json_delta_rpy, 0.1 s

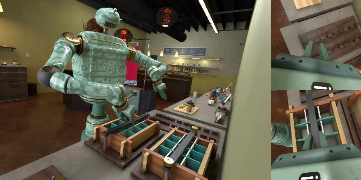R 440 -76 949, -9 61 -79, 99 15 0, 23. L 378 317 1020, 22 48 -85, 91 -42 0, 24. Base. Camera 929 -568 1245, -68 71 -18, 70 70 10

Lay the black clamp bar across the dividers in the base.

{"right": {"position": {"x": -0.6, "y": 0.4, "z": -1.4}, "grip": 0.00}}
